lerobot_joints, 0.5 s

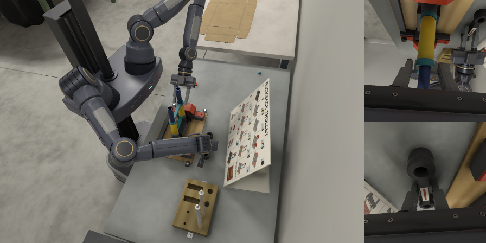R joints 26 103 62 63 105 -63 -76, 525 10 17, -18 47 -87, -93 -36 0, 25. L joints 50 54 40 134 31 -1 49, 345 70 188, 20 -73 -65, 96 27 -1, 46. Torso joints 586. Base. Camera 855 -544 1095, -39 46 -80, 84 54 -10
{"right_j1.pos": 26.1, "right_j2.pos": 102.6, "right_j3.pos": 62.5, "right_j4.pos": 63.4, "right_j5.pos": 105.0, "right_j6.pos": -63.2, "right_j7.pos": -76.1, "right_grip.pos": 22, "left_j1.pos": 49.7, "left_j2.pos": 53.9, "left_j3.pos": 39.9, "left_j4.pos": 134.2, "left_j5.pos": 31.5, "left_j6.pos": -1.0, "left_j7.pos": 48.6, "left_grip.pos": 42, "t1.pos": 586.1, "forward.pos": 0.0, "left.pos": 0.0, "turn_left.pos": 0.0}

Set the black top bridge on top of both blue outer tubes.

{"right_j1.pos": 26.3, "right_j2.pos": 101.1, "right_j3.pos": 62.8, "right_j4.pos": 65.3, "right_j5.pos": 105.3, "right_j6.pos": -63.7, "right_j7.pos": -74.7, "right_grip.pos": 0, "left_j1.pos": 51.1, "left_j2.pos": 50.7, "left_j3.pos": 40.0, "left_j4.pos": 135.1, "left_j5.pos": 31.7, "left_j6.pos": 1.7, "left_j7.pos": 48.7, "left_grip.pos": 42, "t1.pos": 586.4, "forward.pos": 0.0, "left.pos": -0.1, "turn_left.pos": 0.0}
